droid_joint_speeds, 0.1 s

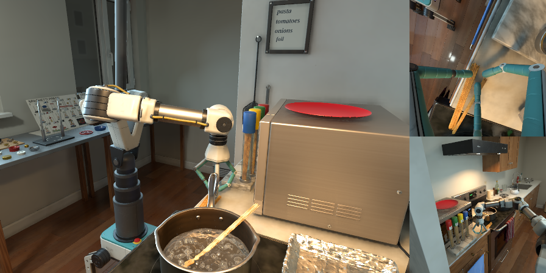R joints 116 41 -117 77 -73 82 -144, 630 -235 912, -2 -2 -100, 100 -9 -2, 23, tips 0 -18 167, 15 8 167, -16 9 167. Torso joints 275. Base. Camera 949 -994 1384, -41 86 -29, 90 44 2

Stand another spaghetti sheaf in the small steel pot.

[-0.14, -0.04, -0.01, -0.25, 0.02, -0.07, -0.36, 0.86, 0.000, 0.000, 0.000, 0.000, 0.000, 0.000, 0.000, 0.000, 0.000, 0.028, 0.000, 0.000, 0.00]
